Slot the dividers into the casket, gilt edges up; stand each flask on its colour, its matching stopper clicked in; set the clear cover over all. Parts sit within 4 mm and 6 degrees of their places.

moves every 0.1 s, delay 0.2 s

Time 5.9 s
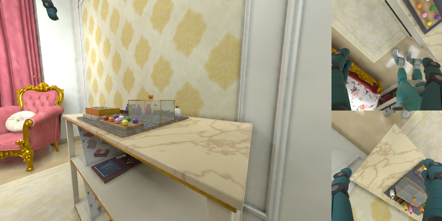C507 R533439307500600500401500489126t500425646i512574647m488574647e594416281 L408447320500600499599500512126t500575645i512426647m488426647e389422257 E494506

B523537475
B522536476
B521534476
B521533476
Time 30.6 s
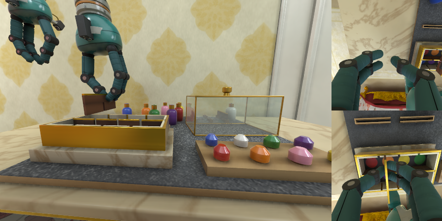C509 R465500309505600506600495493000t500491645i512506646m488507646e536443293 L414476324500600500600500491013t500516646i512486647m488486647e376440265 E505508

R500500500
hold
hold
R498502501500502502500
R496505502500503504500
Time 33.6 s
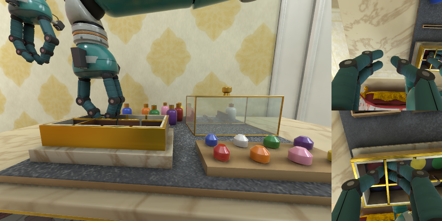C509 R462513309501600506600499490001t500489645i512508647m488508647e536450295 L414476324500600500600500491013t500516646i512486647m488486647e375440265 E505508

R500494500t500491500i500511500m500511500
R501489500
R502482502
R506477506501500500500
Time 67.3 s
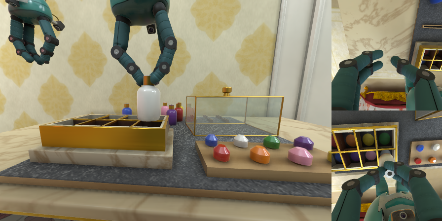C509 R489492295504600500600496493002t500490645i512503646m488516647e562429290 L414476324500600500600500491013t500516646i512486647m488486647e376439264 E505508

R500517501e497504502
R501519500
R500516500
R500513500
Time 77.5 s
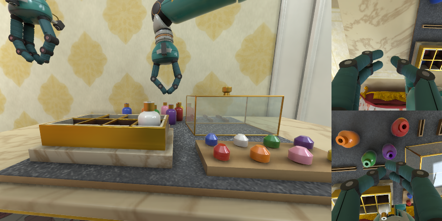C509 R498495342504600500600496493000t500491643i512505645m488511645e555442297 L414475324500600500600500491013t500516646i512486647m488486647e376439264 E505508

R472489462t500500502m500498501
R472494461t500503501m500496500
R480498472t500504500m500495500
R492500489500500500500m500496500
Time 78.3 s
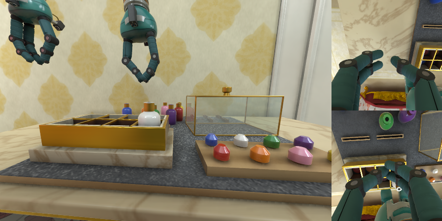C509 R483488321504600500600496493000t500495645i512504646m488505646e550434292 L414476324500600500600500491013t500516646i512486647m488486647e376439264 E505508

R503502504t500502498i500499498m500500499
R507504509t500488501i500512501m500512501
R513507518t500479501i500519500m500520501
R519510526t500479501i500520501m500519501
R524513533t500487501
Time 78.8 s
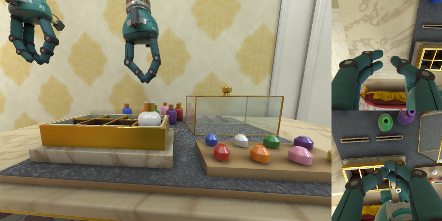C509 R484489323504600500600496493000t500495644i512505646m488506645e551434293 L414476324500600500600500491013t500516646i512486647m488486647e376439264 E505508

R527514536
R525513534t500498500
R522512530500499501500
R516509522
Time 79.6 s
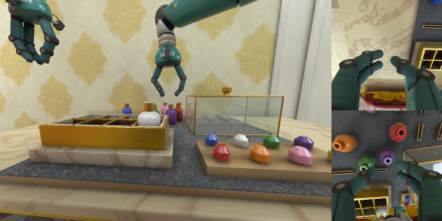C509 R502498347503600499600497493034t500474645i512525647m488525646e556444297 L414476324500600500600500491013t500516646i512486647m488486647e376439264 E505508

hold
R499510500t500503500i500496500m500497500
R499519500500501500500t500511500i500488500m500489500
R500522500t500512500i500488500
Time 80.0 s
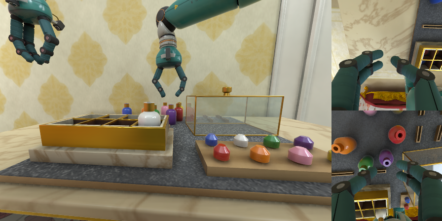C509 R502498347504600500600496493034t500474645i512525647m488525646e556444297 L414476324500600500600500491013t500516646i512486647m488486647e376439264 E505508

R500519500t500511500i500489500m500489500
R500513500t500503499i500497499m500498499
R500507500t500502500i500497500m500501500
Rt500503499i500497499m500497499
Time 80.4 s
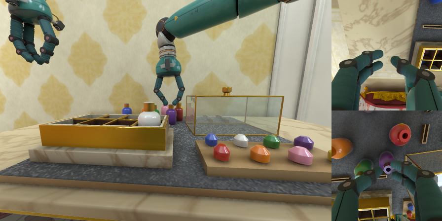C509 R502506347504600500600496493015t500484645i512515647m488516646e557448298 L414476324500600500600500491013t500516646i512486647m488486647e376439264 E505508

R500501500t500508497i500494498m500492498
Rt500508497i500494498
Rt500508497
Ri500495498m500493498
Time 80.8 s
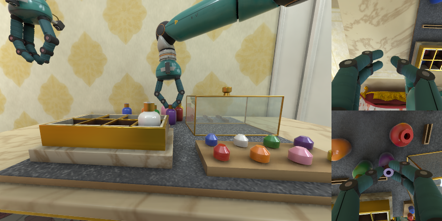C509 R502509347504600500600496493009t500487645i512511646m488514646e557449299 L414476324500600500600500491013t500516646i512486647m488486647e376439264 E505508

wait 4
R500494500
R500487500
R499478499
R497473497
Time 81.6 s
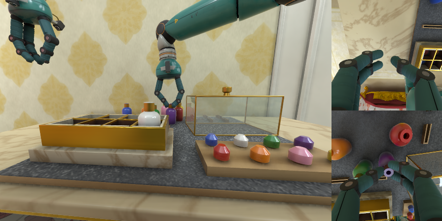C509 R502507347504600500600496493007t500488645i512510646m488514646e557449298 L414476324500600500600500491013t500516646i512486647m488486647e376439264 E505508

R492472489
R486476480500500499500t500509497i500495498m500491497e495482494
R479481471t500510496i500494498m500490496e494481493
R474486464t500511495i500493497
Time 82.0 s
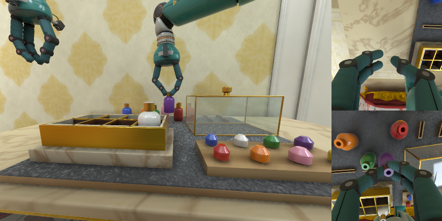C509 R499496344504600500600496493007t500488645i512510646m488514646e556444297 L414476324500600500600500491013t500516646i512486647m488486647e376439264 E505508

R472491461
R471494460500500500500m500490496
R470496459
R470498459
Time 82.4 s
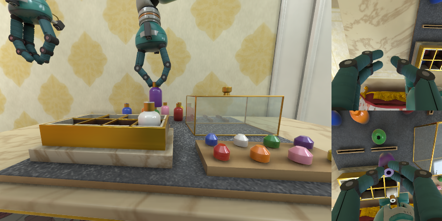C509 R488490328504600500600496493007t500488645i512510646m488514646e553436294 L414475324500600500600500491013t500516646i512486647m488486647e376439264 E505508

R471500460500500500500
R472502461
R473503463
R477503468
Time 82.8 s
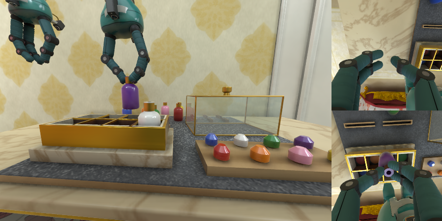C509 R475490309504600500600496493006t500488645i512510646m488514646e547433292 L414475324500600500600500491013t500516646i512486647m488486647e376439264 E505508

R484503478
R490504487
R495502494
R499500498
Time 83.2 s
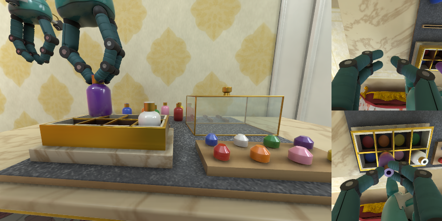C509 R466491298504600500600496493006t500488645i512510646m488514646e539432290 L414475324500600500600500491013t500516646i512486647m488486647e376439265 E505508

hold
hold
hold
hold
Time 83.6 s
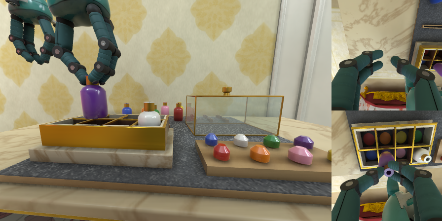C509 R465492296504600500600496493006t500488645i512510646m488514646e538432289 L414475324500600500600500491013t500516646i512486647m488486647e376439264 E505508

R501503501499500500500e500499500
R502507502497500500500i500494498m500489496
R501512502
R500517501
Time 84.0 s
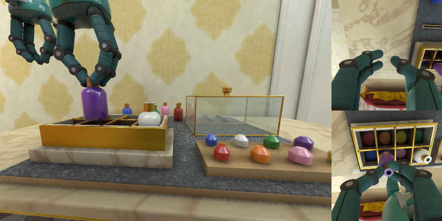C509 R465493296504600498600496493006t500488645i512510646m488514646e538432289 L414476324500600500600500491013t500516646i512486647m488486647e376440264 E505508

R500518499
R500517499
R500513500
R500509500
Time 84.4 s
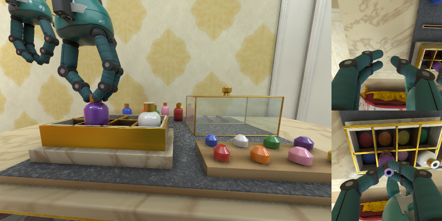C509 R465500296504600497600496493007t500488645i512510646m488514646e538435291 L414476324500600500600500491013t500516646i512486647m488486647e376439264 E505508

hold
R500501500
hold
hold
Rt500505498i500497499m500494498
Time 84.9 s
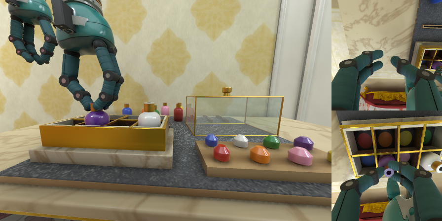C509 R465503296504600497600496493008t500487645i512511646m488514646e538437292 L414476324500600500600500491013t500516646i512486647m488486647e376439264 E505508

R500500500t500499500i500499500m500499500
Rt500499500i500502500m500502500
Rt500498500i500503500m500503500
R500500500t500497500i500504500m500504500
R500499500t500492500i500510500m500508500
R500494500t500489500i500513500m500510500
R500488500i500510500m500507500
R501483501m500503500
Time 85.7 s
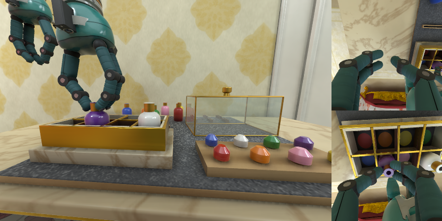C509 R465503296504600497600496493017t500483645i512515646m488519647e538437292 L414476324500600500600500491013t500516646i512486647m488486647e376439264 E505508

R503481504
R509484513500498499500
R516489523500497499500t500499500
R523494533500496500500
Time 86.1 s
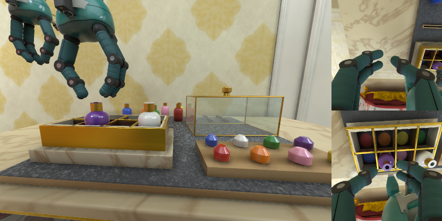C509 R466498297504600497600496493033t500475645i512525646m488525647e539435291 L414476324500600500600500491013t500516646i512486647m488486647e376439264 E505508

R528498540500495500500
R530501542500495500500
R530502543501495500500e517506505
R529503543501495500500e515507504
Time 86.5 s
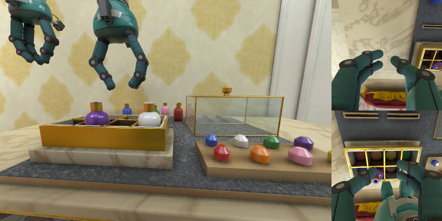C509 R475493311505600497600495499034t500474645i512525646m488525647e546436293 L414476324500600500600500491013t500516646i512486647m488486647e376439264 E505508

R529503542501495500500e512508504
R529504542501495500500e510510504
R529505542500495500500e505510504
R529505543500495500500
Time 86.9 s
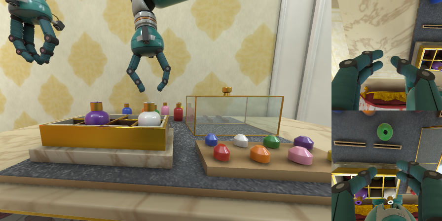C509 R489494330505600499600495507034t500474645i512525646m488525647e552439295 L414476324500600500600500491013t500516646i512486647m488486647e376439264 E505508

R529505542501495501500
R527506539501495501500
R523505534501495500500
R516503524502497500500
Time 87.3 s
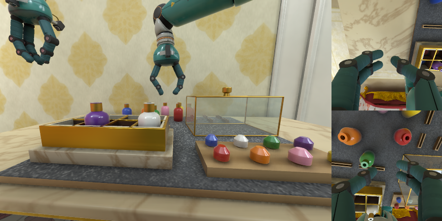C509 R502497349504600500599496514034t500474645i512525646m488525647e553445297 L414476324500600500600500491013t500516646i512486647m488486647e376439264 E505508

R509502514503498500500
R504501507
hold
hold
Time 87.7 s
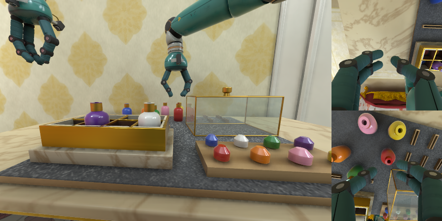C509 R510499360504600502598496519034t500474645i512525646m488525647e550448298 L414476324500600500600500491013t500516646i512486647m488486647e376439264 E505508

hold
R501509499499500500500t500503500i500496500m500496500
R501519499t500511500i500489500m500488500
R501523500499501500500i500489500m500488500
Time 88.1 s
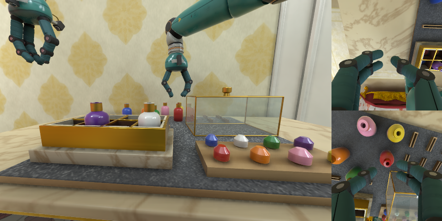C509 R510499361504600503598496519034t500474645i512525646m488525647e550448298 L414476324500600500600500491013t500516646i512486647m488486647e376439264 E505508

R500519500t500511500i500489500m500489500
R499513500t500502499i500497499m500497499
R500507500t500502500i500498500m500499500
R500503500t500502499i500498499m500497499
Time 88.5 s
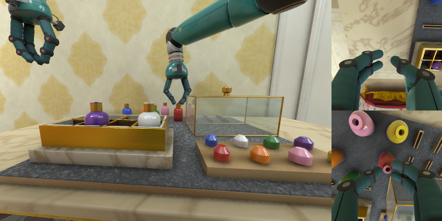C509 R510507361504600501598496519013t500484645i512515647m488514647e552452299 L414476324500600500600500491013t500516646i512486647m488486647e376439264 E505508

Rt500508498i500494499m500493498
Rt500512495i500491496m500489496
Ri500491497
Rm500490496
Rt500507497i500495498m500493497
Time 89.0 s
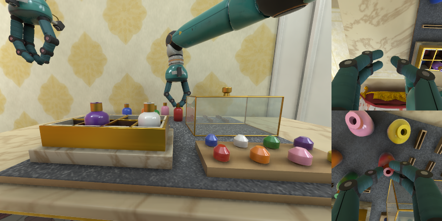C509 R510509361504600501598496518007t500487644i512512646m488512646e552453299 L414476324500600500600500491013t500516646i512486647m488486647e376439264 E505508

R500500500
R500499500
R500494500
R499487499
R496476496
R492468493
R484466486
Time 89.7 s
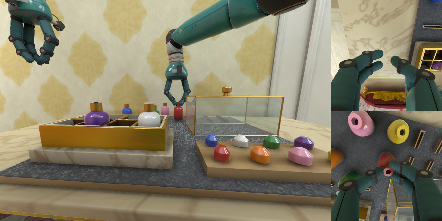C509 R510506361504600501598496519008t500487644i512512646m488512646e552452299 L414476324500600500600500491013t500516646i512486647m488486647e376439264 E505508

R477469478t500509497i500493498
R471475472t500510496i500492497m500491497
R467481469t500511496i500491497
R465487467m500490496
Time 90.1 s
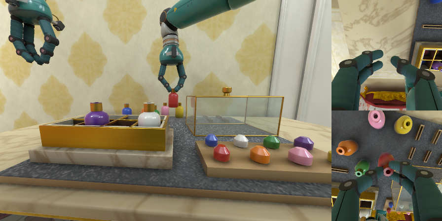C509 R505494356504600501598496519008t500487644i512512646m488512646e549444297 L414476324500600500600500491013t500516646i512486647m488486647e376439264 E505508

R464492467500500499500
R463496467t500511495
R463499467
R463501466e481493492
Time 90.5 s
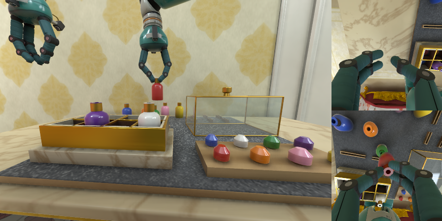C509 R488486340504600501598495519007t500487645i512511646m488511646e545439294 L414476324500600500600500491013t500516646i512486647m488486647e376439264 E505508

R463503466
R463505467
R464507468
R467508470
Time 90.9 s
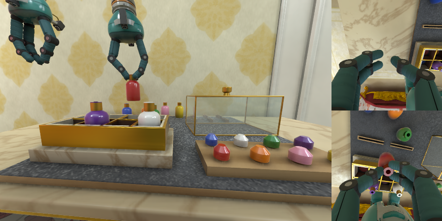C509 R471486325505600501598495519007t500487645i512511646m488511646e536436291 L414476324500600500600500491013t500516646i512486647m488486647e376439264 E505508

R472509474
R481508482
R489507490
hold
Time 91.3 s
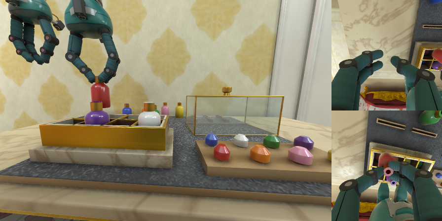C509 R457490311505600501598495519007t500487645i512511646m488511646e526437287 L414476324500600500600500491013t500516646i512486647m488486647e376439264 E505508

R499501500
hold
hold
R502503500501500500500
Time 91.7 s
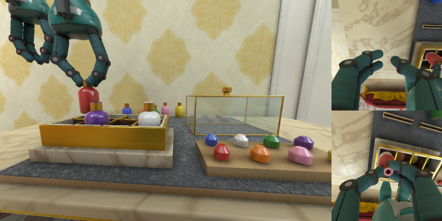C509 R454492309504600501598496519007t500487645i512511646m488511646e524438287 L414476324500600500600500491013t500516646i512486647m488486647e376439264 E505508

R503507500
R502512500
R501517501
R500519500
